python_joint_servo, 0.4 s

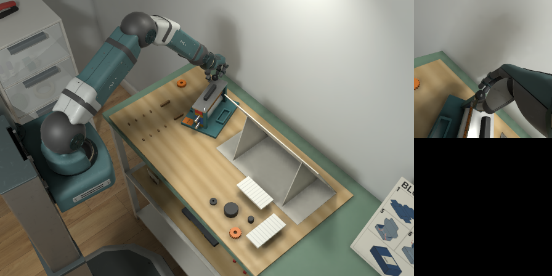R joints -18 61 82 -1 7, 694 225 141, -1 7 -100, 98 22 0, 32, tips 18 23 124, 21 70 125, 4 71 125. Torso joints 855. Base. Camera -62 -895 1467, 33 52 -78, 83 -56 -2
arm.servo_j([-0.312, 1.065, 1.439, -0.015, 0.115])
arm.gripper.move(0.032)
arm.move_thumb(0.018, 0.023, 0.124)
arm.move_index(0.021, 0.070, 0.125)
arm.move_middle(0.004, 0.071, 0.125)
torso.move(0.855)
base.move(0.000, 0.000, 0.000)

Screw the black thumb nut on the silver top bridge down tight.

arm.servo_j([-0.322, 1.068, 1.423, 0.002, -0.130])
arm.move_thumb(0.013, 0.024, 0.124)
arm.move_index(0.022, 0.070, 0.125)
